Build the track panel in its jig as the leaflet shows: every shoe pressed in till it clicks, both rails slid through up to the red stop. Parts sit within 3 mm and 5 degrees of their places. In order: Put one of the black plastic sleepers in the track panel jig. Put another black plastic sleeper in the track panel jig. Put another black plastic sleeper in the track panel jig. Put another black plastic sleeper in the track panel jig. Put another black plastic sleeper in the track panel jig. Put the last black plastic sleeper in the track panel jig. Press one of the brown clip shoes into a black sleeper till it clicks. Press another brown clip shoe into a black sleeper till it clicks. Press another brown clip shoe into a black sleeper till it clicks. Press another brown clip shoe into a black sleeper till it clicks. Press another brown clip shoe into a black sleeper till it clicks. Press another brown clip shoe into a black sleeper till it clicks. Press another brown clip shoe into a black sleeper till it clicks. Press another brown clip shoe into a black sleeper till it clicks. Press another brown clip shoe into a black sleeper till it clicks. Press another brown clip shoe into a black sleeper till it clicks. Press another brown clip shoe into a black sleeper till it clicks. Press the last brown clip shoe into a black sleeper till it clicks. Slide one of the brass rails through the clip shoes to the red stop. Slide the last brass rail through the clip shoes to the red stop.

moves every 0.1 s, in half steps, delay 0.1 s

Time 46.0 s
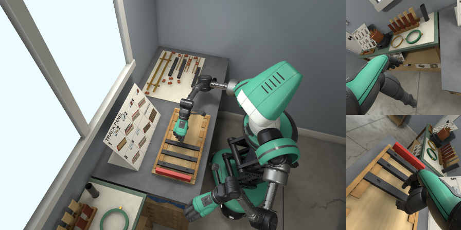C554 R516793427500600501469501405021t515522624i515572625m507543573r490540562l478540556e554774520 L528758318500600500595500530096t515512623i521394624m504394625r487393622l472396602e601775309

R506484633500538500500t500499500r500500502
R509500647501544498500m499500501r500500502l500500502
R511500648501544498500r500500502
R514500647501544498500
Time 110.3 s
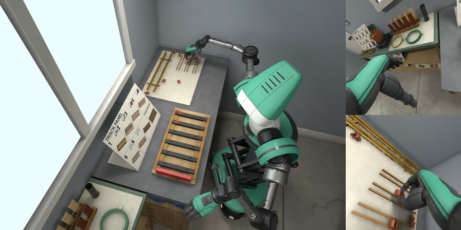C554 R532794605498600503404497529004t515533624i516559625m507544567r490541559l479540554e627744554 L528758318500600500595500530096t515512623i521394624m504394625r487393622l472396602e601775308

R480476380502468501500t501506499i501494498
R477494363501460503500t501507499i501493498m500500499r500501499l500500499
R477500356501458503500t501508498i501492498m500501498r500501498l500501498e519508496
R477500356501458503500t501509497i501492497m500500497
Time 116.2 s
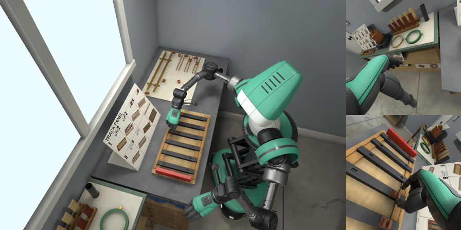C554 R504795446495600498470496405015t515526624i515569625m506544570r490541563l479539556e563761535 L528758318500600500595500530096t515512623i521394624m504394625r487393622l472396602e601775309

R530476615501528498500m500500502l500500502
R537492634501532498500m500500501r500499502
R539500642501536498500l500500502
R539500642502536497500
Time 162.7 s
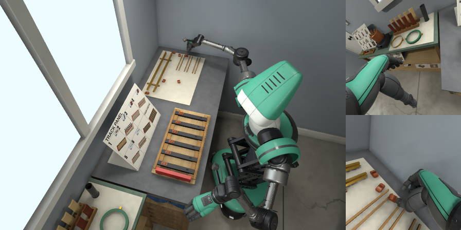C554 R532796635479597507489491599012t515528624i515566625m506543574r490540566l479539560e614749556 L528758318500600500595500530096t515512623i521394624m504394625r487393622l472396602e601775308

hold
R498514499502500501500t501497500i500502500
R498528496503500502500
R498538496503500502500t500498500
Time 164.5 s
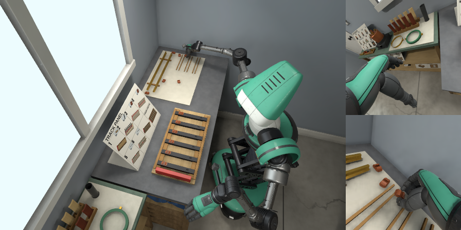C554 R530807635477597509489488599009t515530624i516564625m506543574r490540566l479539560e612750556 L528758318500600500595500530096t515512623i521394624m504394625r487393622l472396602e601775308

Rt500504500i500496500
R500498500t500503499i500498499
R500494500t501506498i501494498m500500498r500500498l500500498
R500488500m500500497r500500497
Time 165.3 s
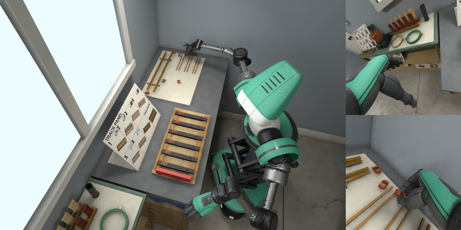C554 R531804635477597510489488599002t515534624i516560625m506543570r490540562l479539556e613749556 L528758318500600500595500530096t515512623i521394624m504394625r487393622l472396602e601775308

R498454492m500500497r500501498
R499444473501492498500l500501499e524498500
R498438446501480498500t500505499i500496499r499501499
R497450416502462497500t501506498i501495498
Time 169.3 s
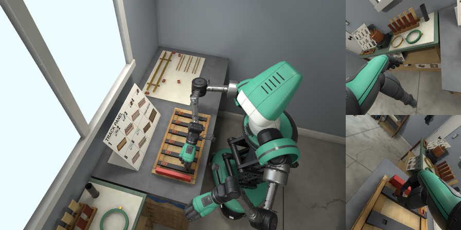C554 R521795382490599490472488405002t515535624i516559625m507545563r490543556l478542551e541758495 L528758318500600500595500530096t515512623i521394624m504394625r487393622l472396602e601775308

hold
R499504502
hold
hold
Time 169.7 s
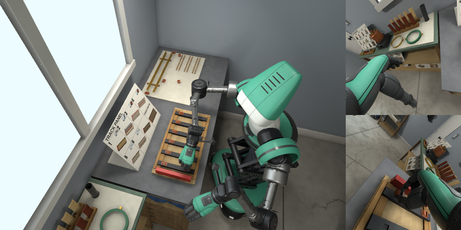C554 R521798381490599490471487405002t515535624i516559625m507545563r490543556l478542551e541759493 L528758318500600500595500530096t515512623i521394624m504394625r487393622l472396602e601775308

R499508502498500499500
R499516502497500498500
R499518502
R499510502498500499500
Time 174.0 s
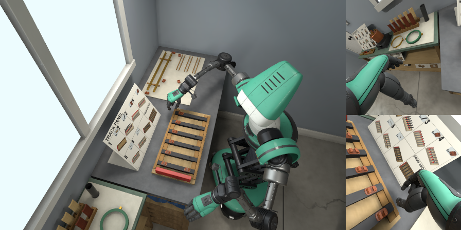C554 R500789483494600497404493471012t515528624i516566625m506543574r490541565l478539559e587754551 L528758318500600500595500530096t515512623i521394624m504394625r487393622l472396602e601775308

R471500642502540501500
R471500642502540501500
R471500642502540501500
R472500641502540501500
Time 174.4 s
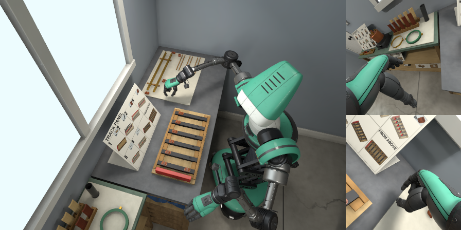C554 R495789512492600499400492499012t515528624i516566625m506543574r490541565l478539559e597753554 L528758318500600500595500530096t515512623i521394624m504394625r487393622l472396602e601775308

R472500641502542501500
R472498641501542503500
R473500636501540503500
R477514620502532501500
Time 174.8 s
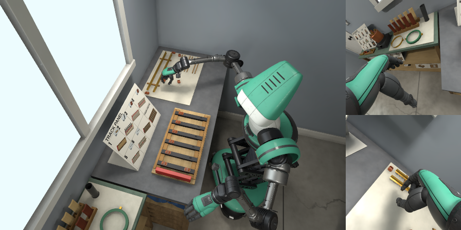C554 R489789540492600501404492527012t515528624i516566625m506543574r490541565l478539559e599752555 L528758318500600500595500530096t515512623i521394624m504394625r487393622l472396602e601775308

R481530596502522501500
R486536560502512501500
R493532532
R497518508
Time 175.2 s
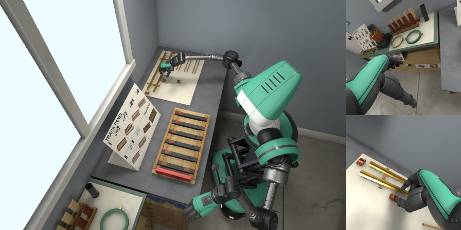C554 R485794561492600503410491543012t515528624i516566625m506543574r490541566l478539559e597753554 L528758318500600500595500530096t515512623i521394624m504394625r487393622l472396602e601775308

R499508502502500501500
hold
hold
R501498498
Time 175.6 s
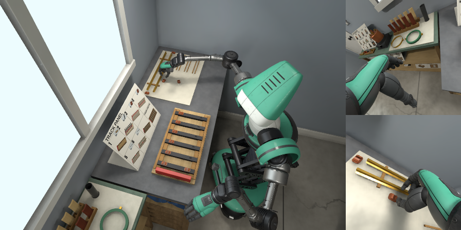C554 R485797562491600504410491543012t515528624i516566625m506543574r490541565l478539559e596754554 L528758318500600500595500530096t515512623i521394624m504394625r487393622l472396602e601775308

R501506498500498500500t500497500i500502500
R502518501498496499500
R501530503497494501500i499502500
R501532503497494501500
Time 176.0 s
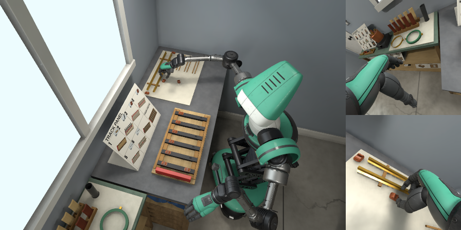C554 R485799562492600503410491542015t515526624i516568625m506543574r490541565l478539559e597754554 L528758318500600500595500530096t515512623i521394624m504394625r487393622l472396602e601775308

R502532501497496501500
R500530500
R499524502
R499516502500498500500
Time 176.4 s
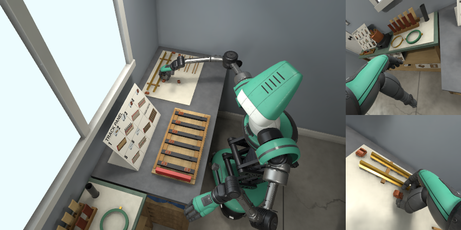C554 R485805562491600501409492540016t515525624i515568625m506543574r490541566l478539559e597754554 L528758318500600500595500530096t515512623i521394624m504394625r487393622l472396602e601775308

R500508500
hold
hold
hold
hold
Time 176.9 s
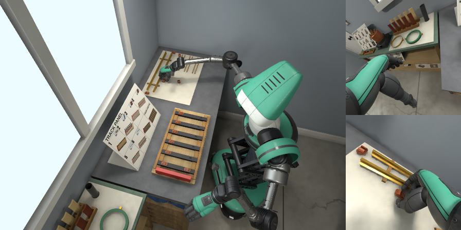C554 R485807562491600501408492539016t515525624i515568625m506543574r490541565l478539559e597754554 L528758318500600500595500530096t515512623i521394624m504394625r487393622l472396602e601775308

Rt500503500i500499500
Rt500505500i500497500
hold
Rt500504500i500497500
Rt500503500i500497500
Rt500503500i500497500
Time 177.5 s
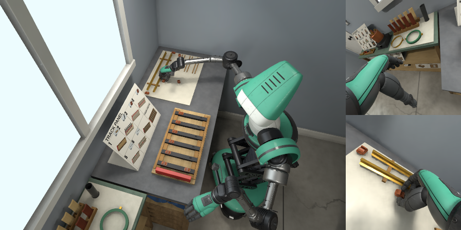C554 R485807562491600501408492539010t515530624i515566625m506543574r490541565l478539559e597754554 L528758318500600500595500530096t515512623i521394624m504394625r487393622l472396602e601775308

Rt500503500i500496500
Rt500503500
Rt499503500i500496500
Rt499504500i500496500
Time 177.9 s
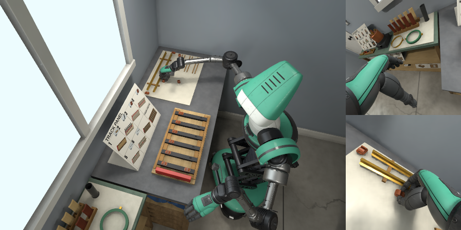C554 R485807562491600501408492539004t515534624i515562625m506543574r490541565l478539559e597754554 L528758318500600500595500530096t515512623i521394624m504394625r487393622l472396602e601775308

Rt500500499i500499500
R500496500t501504498i501496498m500500499
R500492500t501509497i501492497m500500497r500500497l501500498
R500486500t501511497i501490497
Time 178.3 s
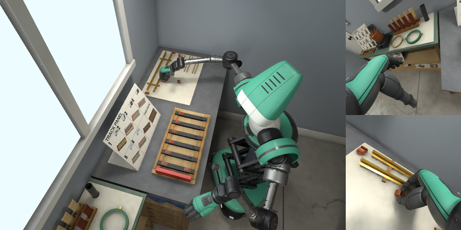C554 R485807562491600501408492539003t515534624i516561625m506543574r490541565l478539559e597754554 L528758318500600500595500530096t515512623i521394624m504394625r487393622l472396602e601775308

R502480501m500500497r500500497l501500497
R502476501m500500497r500500497
R500472500m500500497l500500498
R502462494m500500497r500500497l500500498
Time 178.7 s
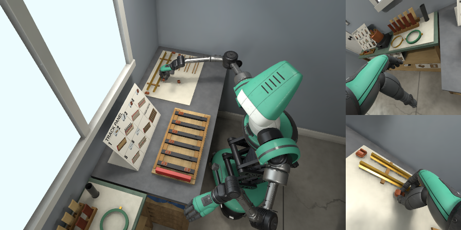C554 R485803562491600501408492539001t515535624i516560625m506544570r490541562l479540556e597754554 L528758318500600500595500530096t515512623i521394624m504394625r487393622l472396602e601775308

R506450485m500500497l500500498
R511440459500492500500m500500497r500501497l500501498
R518442430501484498500
R527460397503472499500m500500497r500501498l500501498
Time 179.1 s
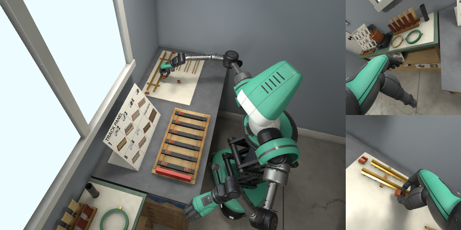C554 R486794559491600501408491537001t515535624i516560625m506544567r490541559l479540554e598753554 L528758318500600500595500530096t515512623i521394624m504394625r487393622l472396602e601775308

R533482373503462499500
R537498361502456501500m500501498r499501498l500501498
R537502356502454501500
R537502356502454501500
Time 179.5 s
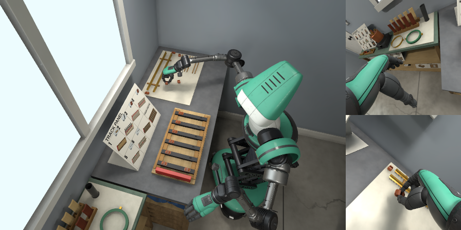C554 R492789535491600501402491515002t515536624i516560625m506544564r490542557l478541552e602751555 L528758318500600500595500530096t515512623i521394624m504394625r487393622l472396602e601775308

R536500355502454501500
R536500355500456500500
R536502358500456500500
R536502358502456501500
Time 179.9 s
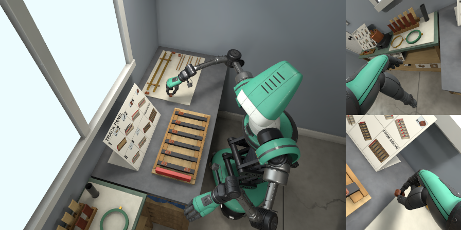C554 R499789506489599500402490484002t515536624i516560625m506545563r490542556l478542551e600752555 L528758318500600500595500530096t515512623i521394624m504394625r487393622l472396602e601775308

R536500358502456501500
R537498356501456503500e437514482
R536500358499456502500e430512474
R536498358501456503500
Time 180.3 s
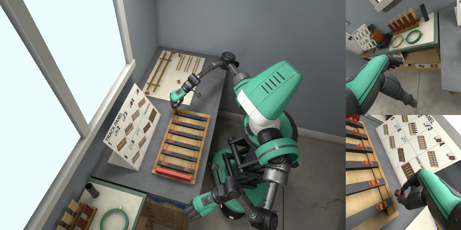C554 R506789477489599498411489455002t515536624i516560625m506545563r490542556l478542551e590755552 L528758318500600500595500530096t515512623i521394624m504394625r487393622l472396602e601775308

R538502359502456501500
R538500359501456503500
R537500361499456502500
R535498359498456503500e413514426
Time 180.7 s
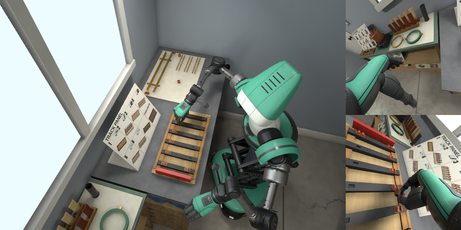C554 R513790449489599496429489430002t515536624i516560625m506545563r490542556l478542551e573758543 L528758318500600500595500530096t515512623i521394624m504394625r487393622l472396602e601775308

R535500359498456503500e416510417
R536500358498456503500e420508407
R536502362499458502500
R531516383499466502500
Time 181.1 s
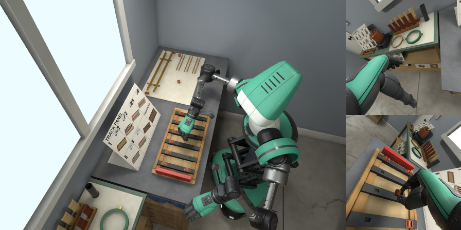C554 R520790420489599492454487412002t515536624i516560625m506545563r490542556l478542551e555761527 L528758318500600500595500530096t515512623i521394624m504394625r487393622l472396602e601775308

R523532409499476502500
R514540444
R507536471
R501520491
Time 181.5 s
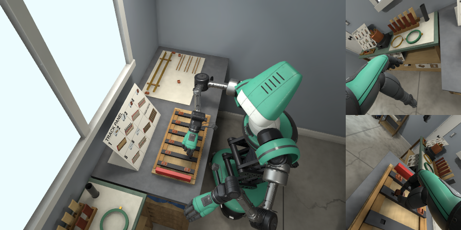C554 R526795400490599490471488405002t515536624i516560625m506545563r490542556l478542551e547764511 L528758318500600500595500530096t515512623i521394624m504394625r487393622l472396602e601775308

hold
R500500500499500502500
hold
hold
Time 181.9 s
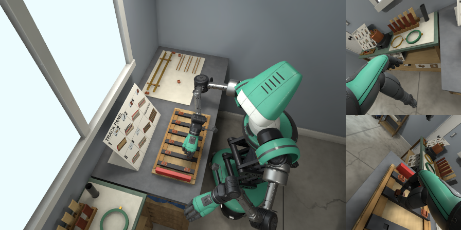C554 R526797399490599489471487405002t515536624i516560625m506545563r490542556l478542551e546766510 L528758318500600500595500530096t515512623i521394624m504394625r487393622l472396602e601775308

R501508503498500496500
R501516503497498493500t502509497m500500499r500501500
R500518500
R500510500
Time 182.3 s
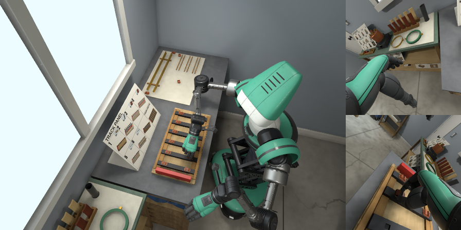C554 R526799399492599488471486405002t515536624i516560625m506545563r490542556l478542551e547767511 L528758318500600500595500530096t515512623i521394624m504394625r487393622l472396602e601775308

R505506503
R508502506501500498500
R503504502507502490500
R495504497512502482500
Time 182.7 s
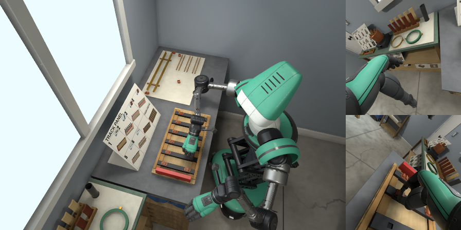C554 R527801400493599488472487405001t516536624i516560625m506545562r490543556l478542551e547768512 L528758318500600500595500530096t515512623i521394624m504394625r487393622l472396602e601775308

R495506494511500483500
R496508495508500491500t501505499i501494498
R498510499i501493498
R498514499t501507498
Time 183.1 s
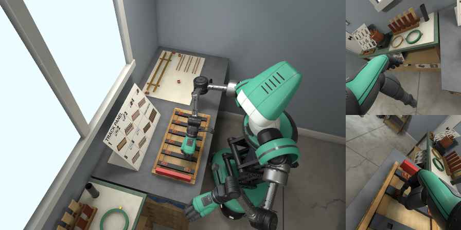C554 R526801399502600495470495405002t516536624i516560625m506545562r490543556l478542551e545767507 L528758318500600500595500530096t515512623i521394624m504394625r487393622l472396602e601775308

R498516499t501509497i501492497
R500518500i501491497
Ri501492497e502498501
hold
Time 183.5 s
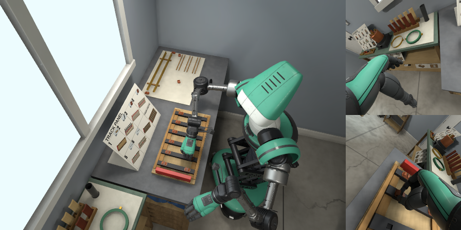C554 R526802399502600495470496405002t516535624i516559624m506545562r490543556l478542551e545767507 L529758319500600500595500530096t515512623i521394624m504394625r487393622l472396602e601775308

hold
hold
hold
R500510500t501505499i501496499
R499504502t499500500i500499500
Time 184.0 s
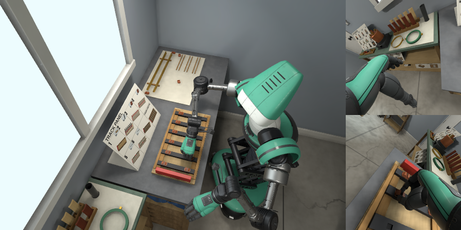C554 R526802399502600495470496405002t516535623i516559624m506545562r490543556l478542551e545766507 L529758319500600500595500530096t515512623i521394624m504394625r487393622l472396602e601775308

R499502502t500499500i500501500
R500500500t500498500i500502500
R500498500t500497500i500502500
R500496500t500497500i500503500
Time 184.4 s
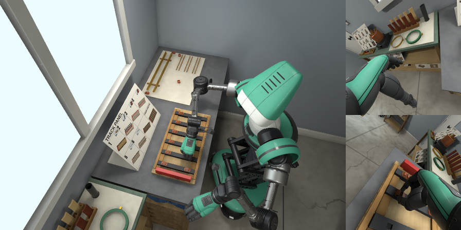C554 R526802399502600496470496405004t516534624i516561625m506545562r490543556l478542551e545766507 L528758318500600500595500530096t515512623i521394624m504394625r487393622l472396602e601775308

R499488502t500493500i500506500m500499504r500499504l500499503
R501476503i499505501
R497460508t499495501i499504501m500499509r500498507l501498506
R492450516500504500500m500499507
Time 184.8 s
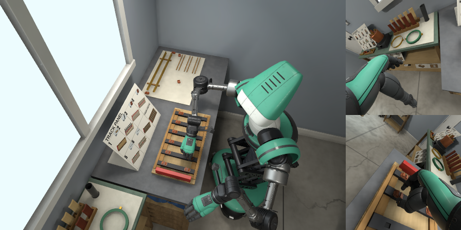C554 R526799399502600496470496405013t515527624i515567625m506544566r490542559l478541554e545765507 L528758318500600500595500530096t515512623i521394624m504394625r487393622l472396602e601775308

R478452543501520498500m500500505r500501503l500500503
R463462572499538497500m500500502r500500502l500500502
R450478594499556497500m500500502r500500502l500500502
R442490606501566496500m500500502r500499502e535482570
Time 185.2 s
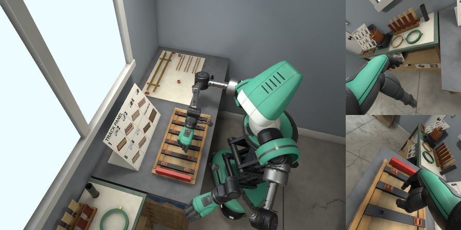C554 R520790410502600495454496411015t515525625i515568626m507543572r490541564l478540558e547761513 L528758318500600501595500530096t515512623i521394624m504394625r487393622l472396602e601775308

R442498610501570496500e539482568
R441500612501570496500
R441500612499570497500
R439500611498570496500
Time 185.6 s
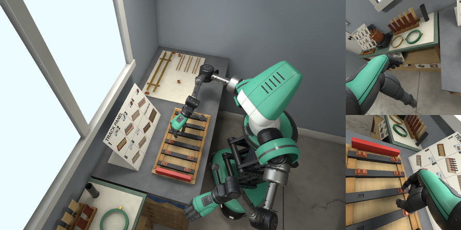C554 R509789432503600494418498443015t515525625i515568626m507543574r490541566l478539559e555758527 L528758318500600500595500530096t515512623i521394624m504394625r487393622l472396602e601775308

R439500611498570496500
R441500612498572496500e525490527
R441500612498572496500e521490522
R441500612498570496500e516492516
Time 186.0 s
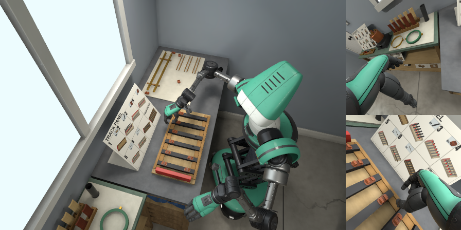C554 R497789454501600490401500490015t515525625i515568626m507543574r490541566l478539559e562758534 L528758318500600500595500530096t515512623i521394624m504394625r487393622l472396602e601775308

R441500612498570499500
R441500612498572499500
R442500610498572499500
R442500610496570499500
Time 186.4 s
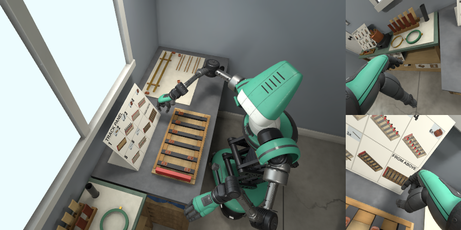C554 R485789477497599488408502538015t515525625i515568626m507543574r490541566l478539559e564757537 L528758318500600500595500530096t515512623i521394624m504394625r487393622l472396602e601775308

R442502610497570501500e488494489
R442500610497570501500
R440500609497570501500
R440500609497572501500
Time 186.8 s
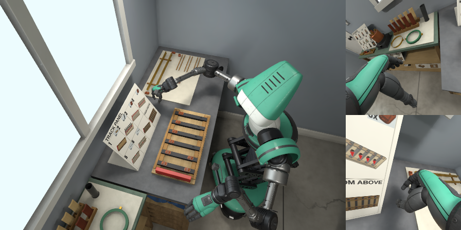C554 R473789500491599488436504577015t515525625i515568626m507543574r490541566l478539559e562756535 L528758318500600500595500530096t515512623i521394624m504394625r487393622l472396602e601775308

R440502609499572502500
R442504606498568503500
R449516593498558503500
R457530577499544502500e467494446
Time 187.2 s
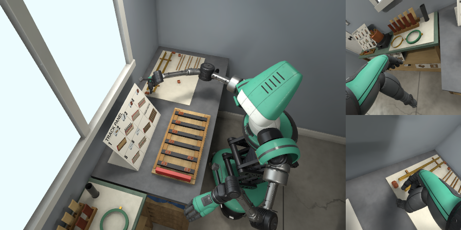C554 R461790522486599491479505598015t515525625i515568626m507543574r490541566l478539559e555756527 L528758318500600500595500530096t515512623i521394624m504394625r487393622l472396602e601775308

R471536550502524501500
R484532528
R493522510
R496508502502500501500
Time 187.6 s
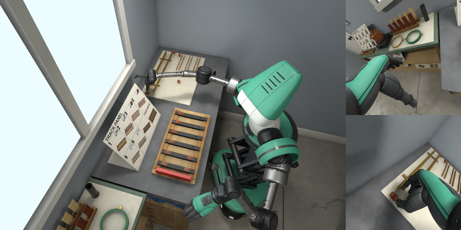C554 R456796531484599494495505600015t515525625i515568626m507543574r490541566l478539559e550756519 L528758318500600500595500530096t515512623i521394624m504394625r487393622l472396602e601775308

hold
hold
hold
hold
R501512498503500499500
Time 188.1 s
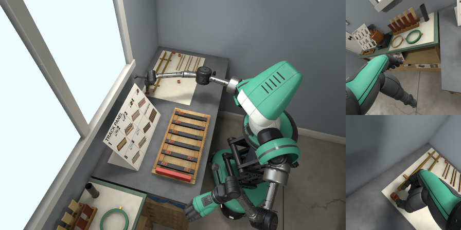C554 R455797531484599494495505600015t515525625i515568626m507543574r490541566l478539559e550756519 L528758318500600500595500530096t515512623i521394624m504394625r487393622l472396602e601775308

R501524496507498500500
R499532494510498500500
R501532496508498498500
R499530497
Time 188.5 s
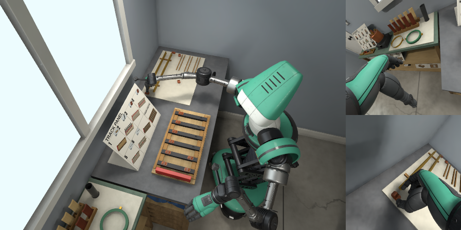C554 R455801531484599498494501600015t515525625i515568626m507543574r490541566l478539559e550758519 L528758318500600500595500530096t515512623i521394624m504394625r487393622l472396602e601775308

R498526499
R497520501
R499514502i500502500
hold
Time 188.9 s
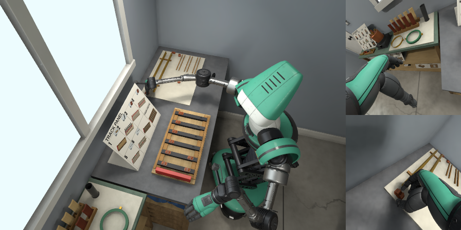C554 R455806530484599500493499600014t515525625i515566625m507543574r490541566l478539559e549760518 L529758318500600500595500530096t515512623i521394624m504394625r487393622l472396602e601775308

R499504502500500500500i499504501
Ri499504501
Ri499504501
Ri499504500
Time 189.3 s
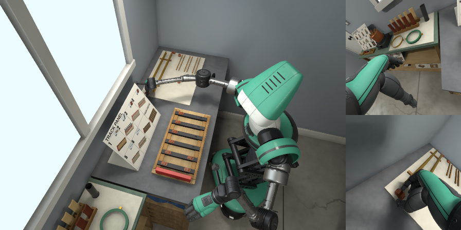C554 R455806530484599501493498600015t515525625i515567625m507543574r490541566l478539559e549760517 L529758318500600500595500530096t515512623i521394624m504394625r487393622l472396602e601775308

Rt500506500i500496500
Ri500495500
Rt500506500
Rt500505500i500495500
Rt500505500i500495500
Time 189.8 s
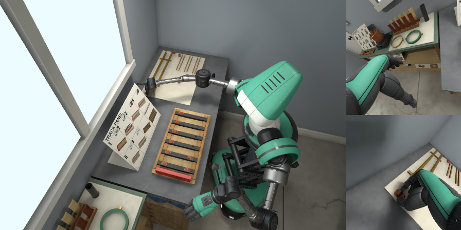C554 R455807531485599501493498600007t515531625i515562625m507543574r490541566l478539559e549761517 L528758318500600500595500530096t515512623i521394624m504394625r487393622l472396602e601775308

Rt500500499i501494500
Rt501504499i501496499
Rt501508497i501493497m500501499r500500499l501500499
R500498500t502514496i502490496m500500497r500500497l501500497
